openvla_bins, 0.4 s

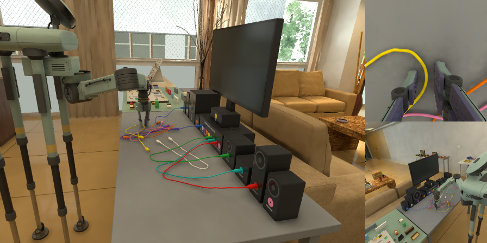R -245 18 1406, -4 95 31, 86 -13 49, 22. Base. Camera 487, 4 -95 -32

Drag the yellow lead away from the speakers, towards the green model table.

128 128 128 128 128 128 0 128 128 128
